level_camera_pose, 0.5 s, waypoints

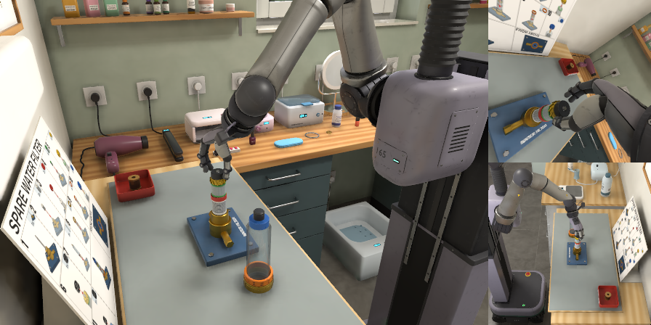R -62 346 654, 0 100 0, -74 0 67, 41, tips 12 12 105, 20 66 105, 5 66 105, -8 35 53. Base. Camera 533, 0 45 89, 100 1 0
R485586413500600500426500567041t500500500i500500500m500500500r500500500 B500500500

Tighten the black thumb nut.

R485586413500600500411500454041t500499500r500500502
